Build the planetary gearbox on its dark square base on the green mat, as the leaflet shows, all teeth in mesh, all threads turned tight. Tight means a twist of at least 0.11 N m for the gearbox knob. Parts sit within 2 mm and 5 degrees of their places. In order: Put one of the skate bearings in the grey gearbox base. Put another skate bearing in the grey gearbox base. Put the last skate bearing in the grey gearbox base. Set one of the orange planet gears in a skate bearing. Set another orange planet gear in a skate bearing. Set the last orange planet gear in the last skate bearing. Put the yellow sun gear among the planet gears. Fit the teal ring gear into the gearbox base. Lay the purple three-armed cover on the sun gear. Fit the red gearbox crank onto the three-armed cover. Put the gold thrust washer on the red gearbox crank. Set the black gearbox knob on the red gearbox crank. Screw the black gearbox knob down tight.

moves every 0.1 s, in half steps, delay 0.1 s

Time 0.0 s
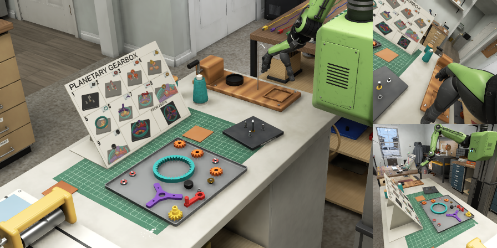C531 R566728693500600500426500568096t515488623i521606624m504606625r487607622e619615670

hold
B497500505
B489500517
B478499533
R500496494 B468499548
B461498558
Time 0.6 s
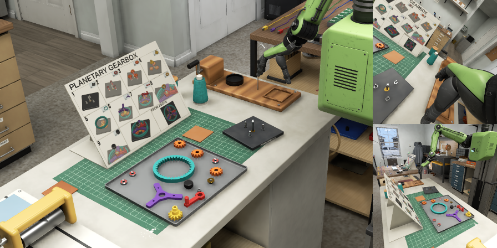C531 R561728686500600500422500562096t515488623i521606624m504606625r487607622e616615668

R501496494 B456497566
B454497568
B456497565
B459498560
B465498551
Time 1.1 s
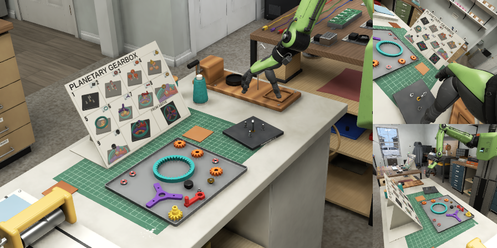C531 R547727657500600500409500541096t515488623i521606624m504606625r487607622e605615654

B474499539
R499502503 B485499523
B495500510
R497504505 B502500510
B505500521
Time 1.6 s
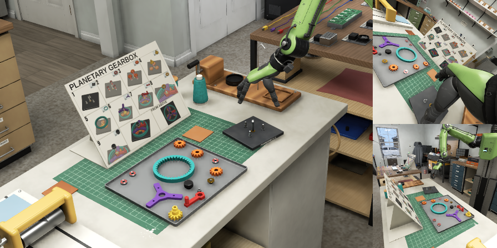C531 R544727644500600500405500531096t515488623i521606624m504606625r487607622e601615646

B507500537
R497498497 B510500550
R495498495 B512500560
B514500567
B515501572
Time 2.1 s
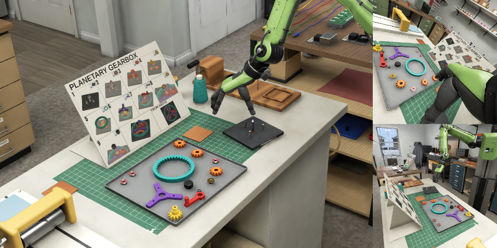C531 R520727628500600500401500515096t515488623i521606624m504606625r487607622e580615641

B515501575
B515501574
B514501570
B513501565
B511500556
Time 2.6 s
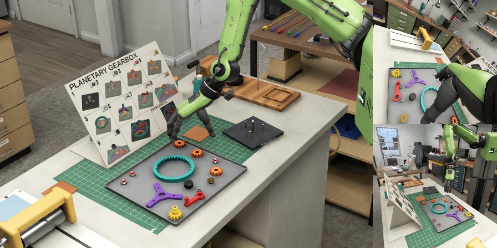C531 R489727595500600500401500488096t515488623i521606624m504606625r487607622e543615623

B509500545
B507500533
R503498503 B504500519
hold
R503500505
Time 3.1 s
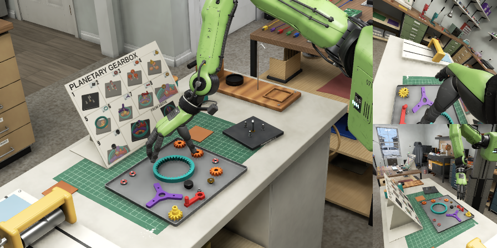C531 R478728576500600500403500475096t515488623i521606624m504606625r487607622e526615608

R503498503
hold
hold
hold
R500500500
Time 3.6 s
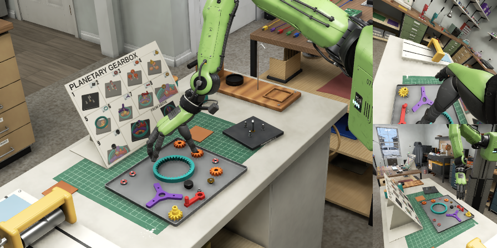C531 R478727577500600500403500475096t515488623i521606624m504606625r487607622e526615609

hold
hold
hold
E495499
E474496
E443492
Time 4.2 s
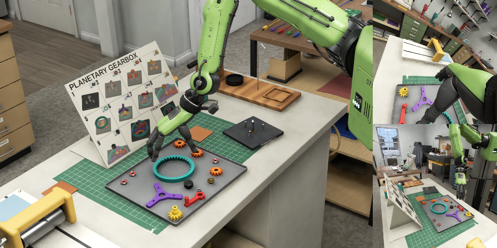C531 R478728577500600500403500475096t515488623i521606624m504606625r487607622e526615609

E411487
E390484
E385483
E400485
E430490
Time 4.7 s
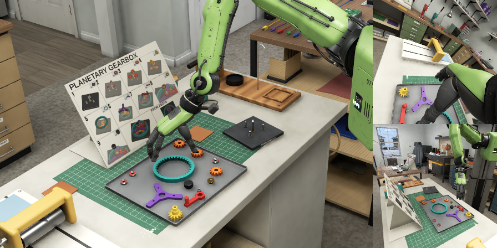C531 R479728577500600500403500475096t515488623i521606624m504606625r487607622e526615609

hold
hold
hold
hold
hold
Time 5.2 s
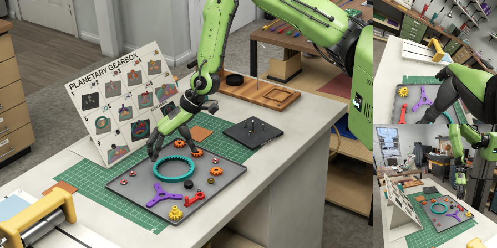C531 R479728577500600500403500475096t515488623i521606624m504606625r487607622e526615609

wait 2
Rm500498500
Ri498500500m500481499r500489501
Ri496500500m500456485r500458494
Ri495500500m502445462r502437467
Rm502458456r503449447
Ri498500500m502482469r502477457
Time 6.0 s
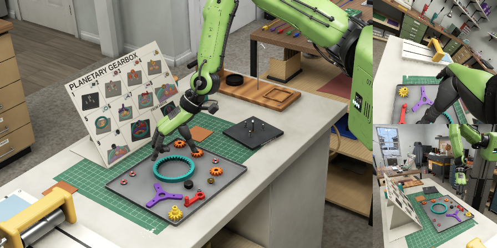C531 R479728577500600500403500475076t515488623i517605624m505553600r488551603e526615609

Rr501496479
Rm500499494r500499493
Rt500501500i500499500m500500495r500500495
R498492501496502502500t500509501i500491501
R498488501494504501500t500513501i500488501
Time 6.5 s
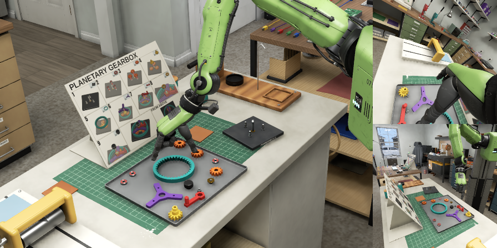C531 R478727577500600500403500475070t515489623i516604624m506544575r490540567e526615609

R500492500t500515501i500485501
Rt500513500i500486500
Rt500513500i500487500
Rt500514500i500488500
Rt500513500i500488500
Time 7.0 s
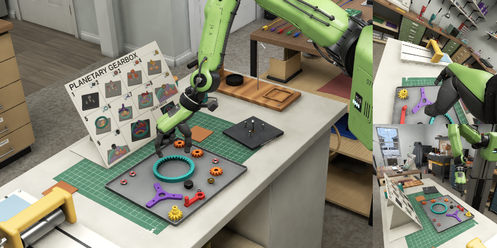C531 R478726577500600497403499477038t515510624i516582625m506544574r490540566e528615611

Rt500510500i500488500
Rt500509500i500488500
Rt500509500i500489500
Rt500510500i499495500
Rt500506500i500495500
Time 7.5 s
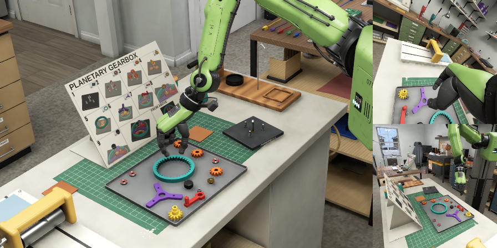C531 R478726577500600497403499477013t515526624i516564626m506544574r490540566e528615611

R497496503501502502500t500508498i501489497m500500499r500500499
R491492509500504504500t500502500i500498500m501500500
R485488516498506505500t500510497i501491497m500500499
R481484522497508508500t502520493i503483493m500500497r500500497
R478480528497510512500t500502500i500498500m499500500r500501500
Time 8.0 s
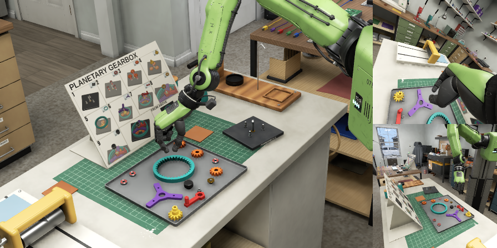C531 R476724579496600496402495480000t515537623i516555624m506544573r490540565e529615613

R474476534496512515500t499493503i498509503r500500501
R470472540494516516500m500500502
R469470547495518518500t500495501
R468468555496520520500
R471468560494522520500
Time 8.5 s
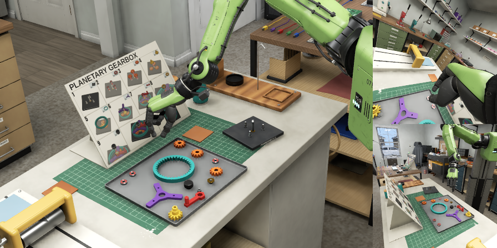C531 R467717590480598493402480494004t515533624i516560625m506544574r490540566e537618623

R474468567492526521500i500501500
R476468573492528521500
R480472575492530521500
R486478579492532521500
R493486580490532520500
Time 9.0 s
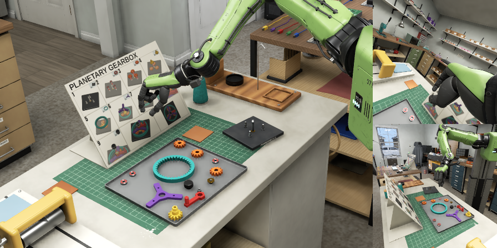C531 R459709610459591494410461521004t515533624i516560625m506544574r490540566e550628636

R499494580489534518500
R505502577488536517500
R509514571486536513500
R512526563484536512500
R514536553483536510500
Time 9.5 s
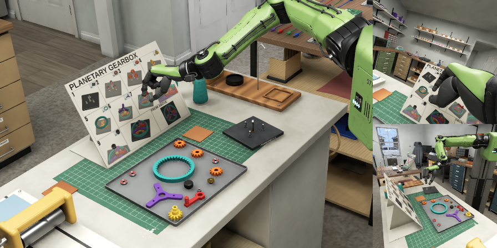C531 R460709631445584500429454553004t515533624i516560625m506544574r490540566e564648645

R517546541481534507500
R515552533481532502500
R505550529490530498500
R494548525497528493500
R482540519500520487500
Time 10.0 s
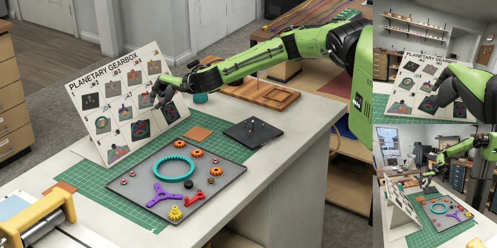C531 R463723642444583505451461578004t515533624i516560625m506544574r490540566e573677641

R475532514505512482500
R473528504507508477500
R472530487504502476500
R469530470502496475500
R467528458499494474500
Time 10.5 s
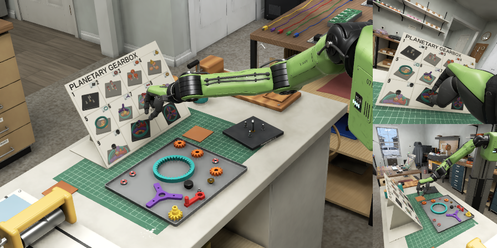C531 R456733642462592512450469581004t515533624i516560625m506544574r490540566e563698626

R465524448497490475500
R464520437498486477500
R465514430496482478500
R467508429497482479500
R467502429496482482500
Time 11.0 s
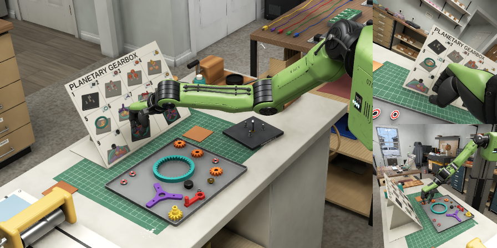C531 R447739625483598506435484574004t515533624i516560625m506544574r490540566e547704608

R467500429495480485500
R472496434496480486500
R477494440497482488500
R482492447498484490500
R484492457498488492500
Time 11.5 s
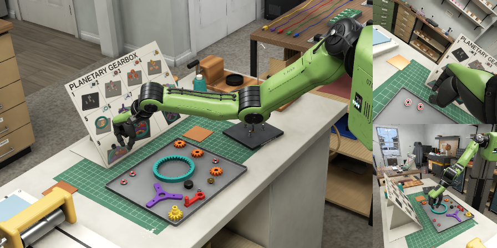C531 R440739607496600501422496562004t515533624i516560625m506544574r490540566e536702595

R487492467497490495500
R492496477498492496500
R497498488
hold
hold
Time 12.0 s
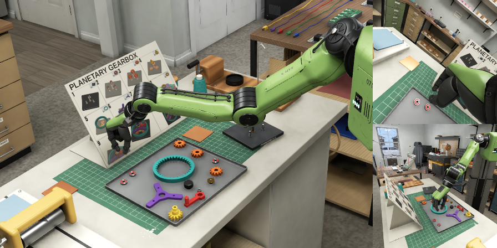C531 R438738601500600500417500556004t515533624i516560625m506544574r490540566e532700590

R499516498500498500500
R499536498
R500556500500496500500
R500564500500494500500
R501560497501494502500
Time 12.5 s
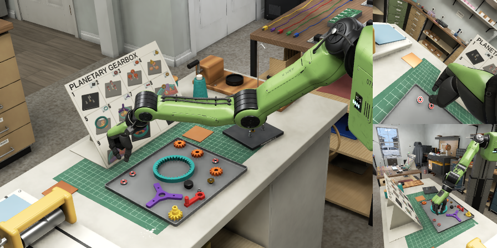C531 R438747601501600500416501554004t515533624i516560625m506544574r490540566e532702589

R501548497501494502500
R500536500
R500524500500498500500
R500512500
hold
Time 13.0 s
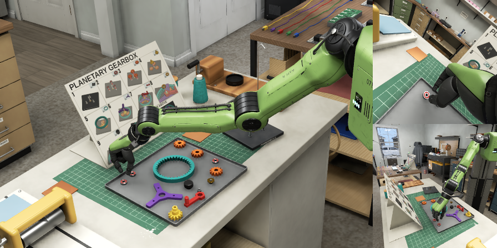C531 R438757600500600500414500551004t515533624i516560625m506544574r490540566e533703587

hold
R495512498500496500500
R489524496500494500500
R491526495500494500500
R497524497500496500500
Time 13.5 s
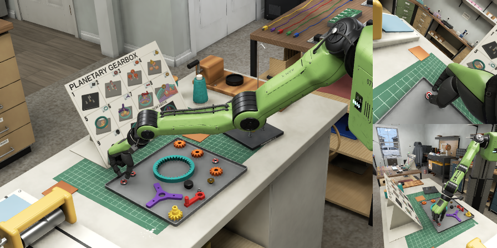C531 R436761600500600500412500548004t515533624i516560625m506544574r490540566e532702586

R500520500501496502500
R500514500
R500508500
hold
hold
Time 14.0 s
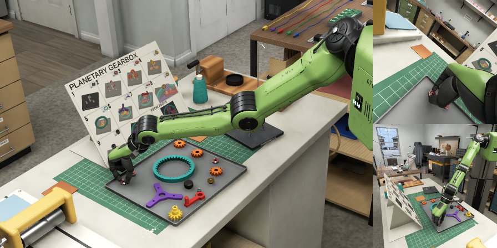C531 R436765600499600500411499546005t515532624i516560625m506544574r490540566e530701584

Rt500503499i500498499
Rt501507498i501493498m500500498r500500499
Rm500500497r500501498
Rt501506499m500500497r500500497
Rt500505499i501495499m500500497r500500497
Rt500506498i501494498m500500497r500500497
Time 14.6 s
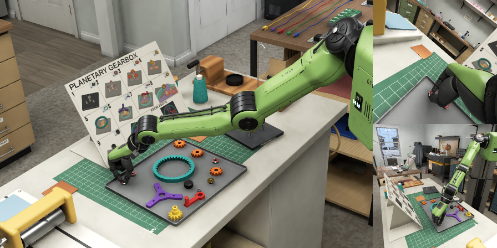C531 R436765600499600500411499546000t515537623i516557624m506544571r490540563e530701584

Rt500507498i501493498m500500497
Rt500508498i501492497r500501498
Rt501509497i502491496m500500498r500501498
R500500500t501510496i502490496m500500498r500501498
Rt501511496i502488496m500500498r500501498
R500498500t501512495i502487495m500500498
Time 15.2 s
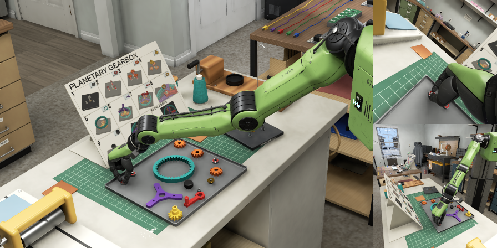C531 R436764600500600500411500546000t515537623i517557624m506544567r490542559e530701584

R500496500t501511496i501488495m500500498r500501498
R500494500t500505499i500495498m500500497r500501498
R500494500m500501498
R500494500i501495498m500501498r500500499
R500490500500502500500
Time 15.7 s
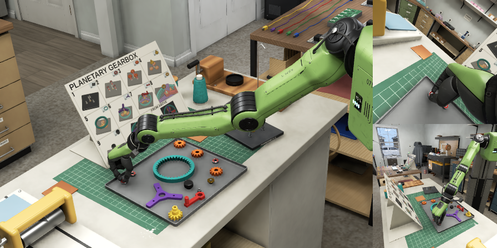C531 R436764600500600500411500546000t515537624i516556624m506545564r490543557e531701585

R500484500
R501480502500504500500
R505474502499506498500
R516468506500508500500
R531466510500512500500
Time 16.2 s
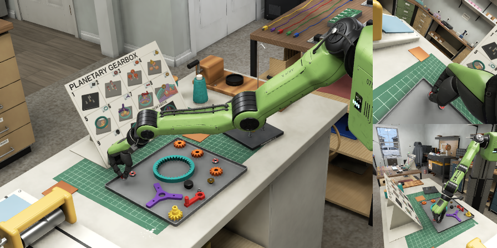C531 R436759600500600500413500549000t515536624i516556624m506545563r490543556e532702586

R554474517500518500500t501507497i501494498
R572482526500524500500t501509496i501492497
R581492528499528498500t501511496i501490496
R584498529499530498500t501513495i502488495
R584502529499532498500t502515494i503486494
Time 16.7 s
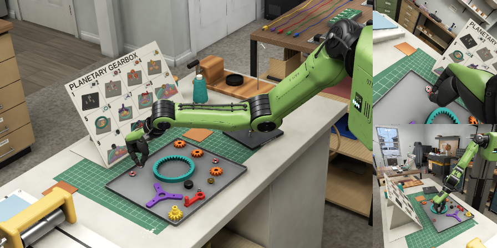C531 R452753606499600500424499565000t515537623i516556624m506545563r490543556e545710596

R579504527499532498500t502517493i503484493
R563512522500524500500
R545520517500516500500
R524514509t501514495i502487495
Rt500508498i501493498r500500499
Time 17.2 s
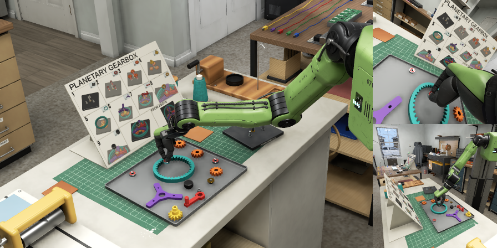C531 R471755612499600500441499581000t516537623i516556624m506545563r490543556e559713606

Rt500505498i500495498
R499500498499500498500
Ri501495498
R500500500 B500500499
R500500500500500500500 B500500492
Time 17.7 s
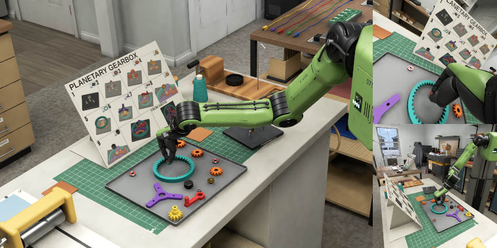C531 R472756612500600500442500582000t515537623i516556624m506545563r490543555e560713606

B500500479
R501500502 B500500463
B500500450
R504500503 B500500440
B500500433
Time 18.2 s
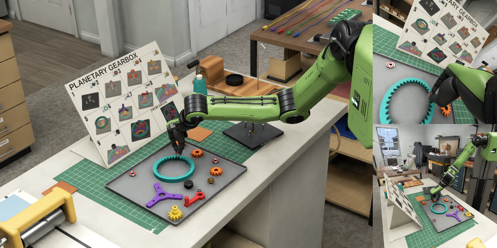C531 R481756627500600500451500587000t515537623i517556624m506545563r490543555e568713611

B500500429
B500500430
B500500434
B500500441
B500500451
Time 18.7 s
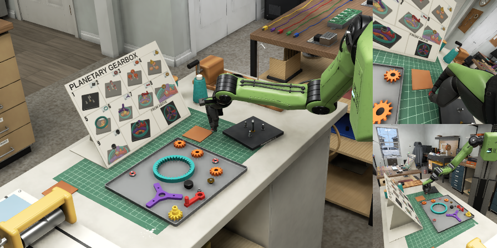C531 R511756660500600500475500597000t515537623i517556624m506545563r490543555e591713622

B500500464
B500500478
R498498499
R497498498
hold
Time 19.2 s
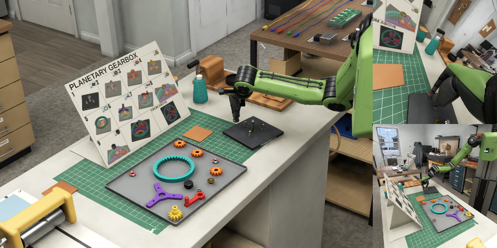C531 R528756672500600500487500599000t515537623i517556624m506545563r490543555e603713625

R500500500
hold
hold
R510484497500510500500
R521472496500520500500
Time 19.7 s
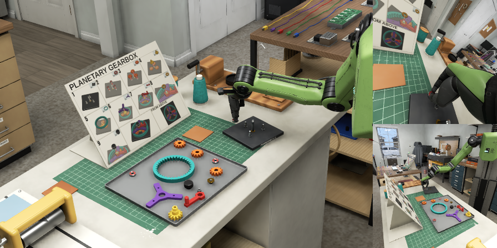C531 R527756671500600500486500599000t515537623i517556624m506545563r490543555e602713625

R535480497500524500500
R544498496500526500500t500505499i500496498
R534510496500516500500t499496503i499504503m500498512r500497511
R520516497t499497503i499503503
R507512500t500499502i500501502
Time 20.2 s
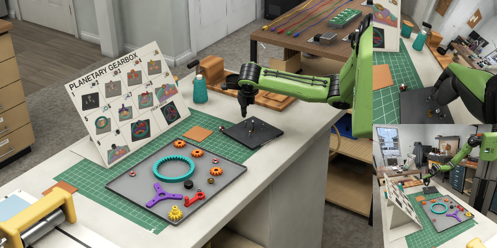C531 R536753670499600500505500600000t515540622i517554624m507544565r490542557e607712626

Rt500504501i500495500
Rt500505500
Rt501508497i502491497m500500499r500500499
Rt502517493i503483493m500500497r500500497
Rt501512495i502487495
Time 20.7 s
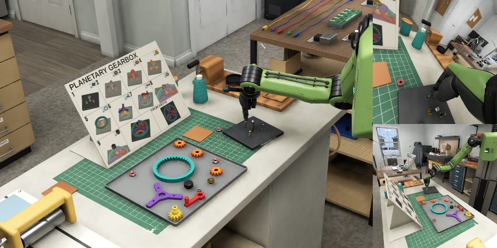C531 R537755670500600500505500600000t515541625i516552626m506543574r490540566e608713626

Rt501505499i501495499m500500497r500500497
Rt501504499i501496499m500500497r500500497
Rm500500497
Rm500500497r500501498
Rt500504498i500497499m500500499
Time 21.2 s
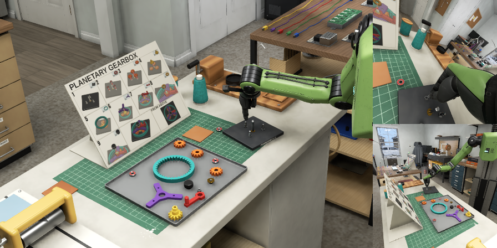C531 R537755670500600500505500600000t515541625i517551626m507543569r490540561e608713626

Rm500500501r500501501
hold
Ri501497499
R500494500500502500500t501503499i501500500m500500501r500500501
R500488500500506500500t500495500i499509501m500500503r500499503
R500484500500506500500t500487500i498517501m500500504r500499504
R500482500500506500500t500487500i498516500m500500504
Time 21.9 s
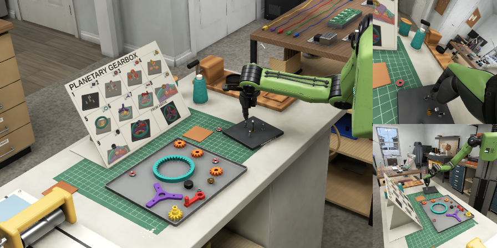C531 R537753670500600500507500600000t515538624i517551625m506543570r490541562e607712626

R500486500500506500500i499512499r500500502
hold
Ri499503500
Rt501500500
Rt500502500i499498500
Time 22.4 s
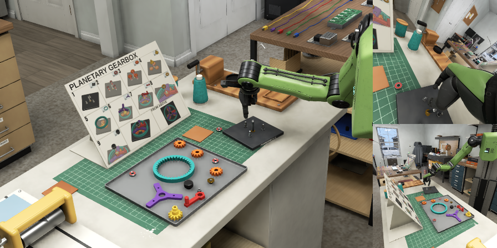C531 R537751670500600500511500599015t515525624i515568626m507543574r490540566e606712627

R484500501500490500500t500505500i500495500
R465500503500476500500
R451502505500470500500t500504500
R444504504500468500500t501500500
R441508505500468500500t501506498i501493498m500500499r500500499
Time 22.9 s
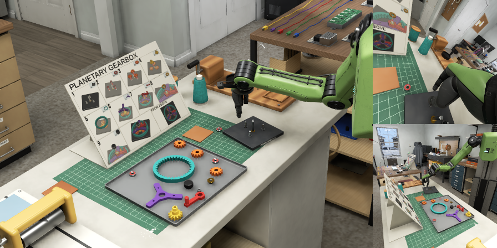C531 R529751671500600500494500600008t515530624i515563626m507543574r490540566e603712626

R442510506500472500500t500501500i500499500m499500500r501500500
R451516505502476501500t500507498i501493498m500500499r500500499
R460522502502478501500t501513496i502488495m500500497r500500497
R474528500502484501500t500497501i500503501m500500499r500500499
R490526500502490501500t500497501i500504501m500500501r500500501
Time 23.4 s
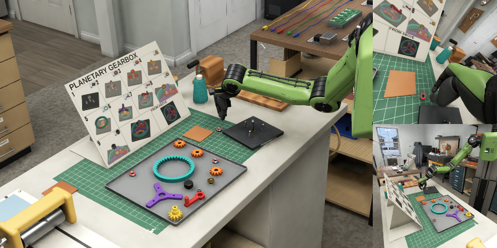C531 R515756672500600500469500595000t516540622i517553622m506543572r490540564e593712623

R498518499t499496502i499504502m500500499r500501500
Rt499498501i499504501m500500502r500500502
R500502500
R500500500500500500500
R500500500t500499500
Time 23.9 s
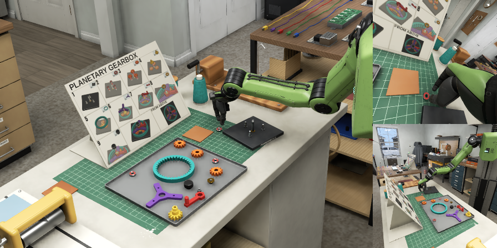C531 R515759673500600500467500594004t515534624i515562626m506543574r490540566e593713622

R496508499500498500500
R491520498500494500500
R493528500500492500500
R494526501500492500500
R497522500500494500500
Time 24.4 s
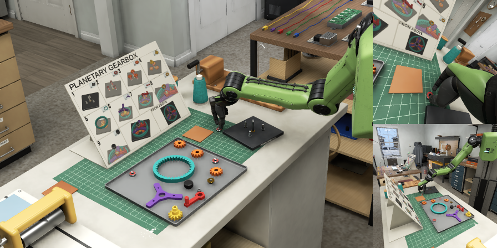C531 R513764673500600500462500593005t515533624i515562626m506543575r490540566e592713621

R500516500
R501510498
hold
R502506501500500500500
Ri500499500
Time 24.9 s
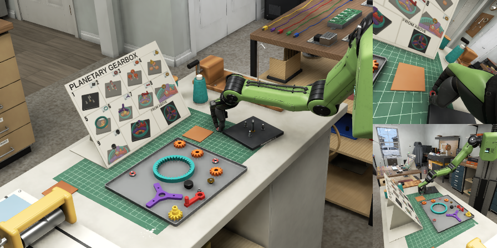C531 R513766672500600500460500592006t514532624i515563626m506543575r490540566e591714620

Rt501501500
Rt501508498i501492498m500500498r500500499
Rm500500497r500500497
Rm500500497
Ri501493498m500500497r500500497
Rr500501498
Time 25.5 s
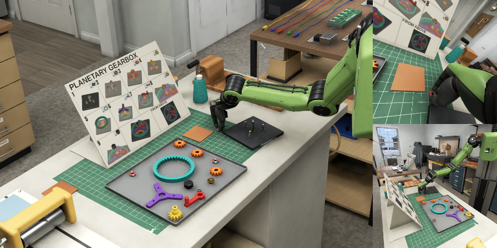C531 R513766672500600500460500592005t515533624i515561626m506544572r490540564e591714620

Ri501493498
hold
R502504501
R502502501
R502500501
hold
R503502500t501504499i501496499m500500499
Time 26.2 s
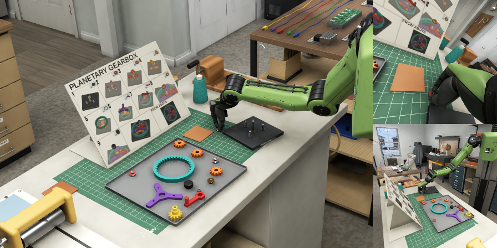C531 R513766673500600500460500592000t515537623i516557624m506544570r490541562e591714620

R501500498t501505499i501495499r500500499
R501498498t501506498i501494498m500500498
R500496500t501507498i501493497r500500498
R500492500500502500500t501508498i501492497m500500498
R500486500500504500500t501509497i501491497m500501498r500501498
R502480501500506500500t501507498i501494498m500500497r500501498
